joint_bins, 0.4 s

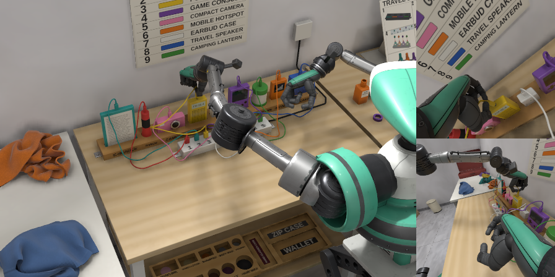R joints 79 25 -59 75 114 -76 -2, 503 36 173, -62 35 -71, 50 87 0, 10, tips 18 29 107, 18 65 108, 7 44 74, -10 41 66, -21 39 59. L joints 115 33 -118 57 87 -44 30, 753 278 144, 10 9 -99, -100 1 -10, 0, tips 17 -36 106, 19 -53 108, 6 -45 63, -10 -43 56, -22 -42 51. Torso joints 201. Base. Camera -656 872 1324, 67 -31 -67, -41 -91 1

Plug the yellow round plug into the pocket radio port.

128 128 128 127 128 128 128 28 128 128 128 128 128 128 128 128 128 128 128 128 128 128 128 125 126 129 124 129 128 126 0 128 128 128 128 128 128 128 128 128 128 128 128 128 128 128 128 128 128 128
